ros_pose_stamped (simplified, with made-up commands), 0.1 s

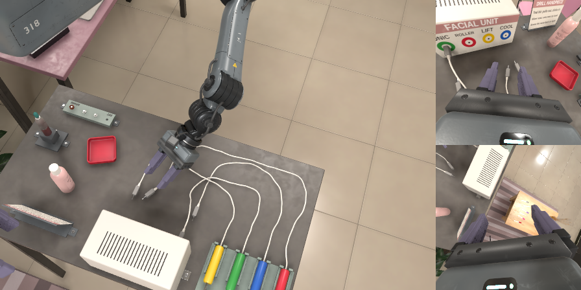R 344 -396 1025, 47 14 -87, 78 -53 34, 94. L 366 -57 790, -12 -78 -61, -99 15 0, 44. Base. Camera 772 -318 1833, -29 37 -88, 77 64 2
right_pose: {position: {x: 0.3441, y: -0.3957, z: 1.0252}, orientation: {x: 0.840, y: 0.479, z: 0.249, w: 0.058}}
right_gripper: {position: 0.0940}
left_pose: {position: {x: 0.3663, y: -0.0566, z: 0.7899}, orientation: {x: 0.583, y: -0.681, z: 0.287, w: 0.337}}
left_gripper: {position: 0.0436}
base: {forward: 0.0000, left: 0.0000, turn_left: 0.000}

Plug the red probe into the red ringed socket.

left_pose: {position: {x: 0.3665, y: -0.0573, z: 0.7897}, orientation: {x: 0.581, y: -0.682, z: 0.289, w: 0.337}}
